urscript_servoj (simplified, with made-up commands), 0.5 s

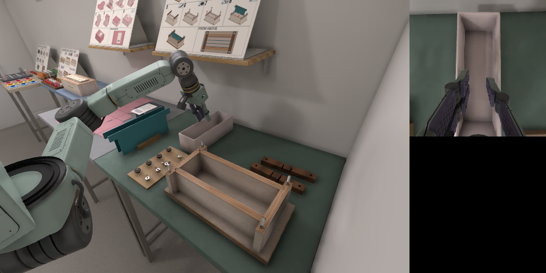R joints -63 95 70 99 94 91 146, 797 115 116, 38 -1 -93, -4 -100 0, 28. Torso joints 619. Base. Camera 252 -349 478, 64 55 -54, 62 -78 -5
servoj([-1.0967, 1.6618, 1.2204, 1.7319, 1.6441, 1.5859, 2.5468])
rq_move(195)
set_torso([0.619])
set_base([0.000, 0.000, 0.0000])

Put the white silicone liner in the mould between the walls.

servoj([-1.0710, 1.5989, 1.3076, 1.7121, 1.7212, 1.5083, 2.5608])
